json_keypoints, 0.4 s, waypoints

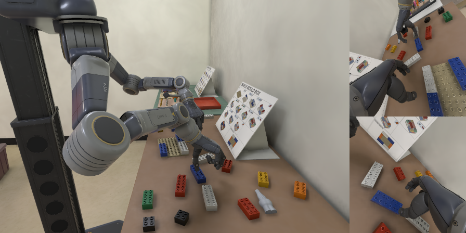R 422 -267 58, 0 0 -100, 99 -16 0, 58, tips 15 11 125, 23 83 125, 7 83 126, -10 41 66, -22 39 60. L 481 -18 89, -1 1 -100, -12 99 1, 58, tips 15 -10 125, 24 -84 125, 6 -83 125, -10 -41 66, -22 -40 59. Base. Camera 97 -820 465, 33 89 -32, 93 -36 -3
{"right": {"points": [422.4, -267.1, 178.3, 384.0, -261.1, 58.3, 460.5, -273.4, 58.3], "thumb": [15.4, 10.7, 124.9], "index": [23.5, 83.3, 125.3], "middle": [6.6, 83.1, 125.6], "ring": [-10.2, 40.7, 66.2], "little": [-21.7, 38.7, 59.9]}, "left": {"points": [481.7, -19.1, 208.9, 476.3, 20.6, 89.3, 485.6, -56.7, 88.5], "thumb": [15.0, -10.5, 124.6], "index": [24.1, -83.6, 125.3], "middle": [5.9, -83.0, 125.4], "ring": [-10.1, -40.6, 66.4], "little": [-21.7, -39.5, 59.3]}, "base": [0.0, 0.0, 0.000]}

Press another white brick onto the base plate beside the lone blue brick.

{"right": {"points": [449.5, -398.8, 175.8, 411.5, -393.7, 55.7, 488.3, -403.3, 55.9], "thumb": [15.5, 10.6, 124.9], "index": [23.3, 82.9, 125.3], "middle": [6.6, 83.1, 125.5], "ring": [-10.3, 40.7, 65.7], "little": [-21.4, 38.7, 59.9]}, "left": {"points": [479.5, -122.2, 183.1, 474.9, -82.9, 63.3, 484.1, -160.6, 63.0], "thumb": [15.4, -10.6, 124.5], "index": [24.1, -83.8, 125.3], "middle": [5.9, -83.1, 125.3], "ring": [-10.1, -40.6, 66.6], "little": [-21.5, -39.5, 59.1]}, "base": [0.0, 0.1, 0.000]}
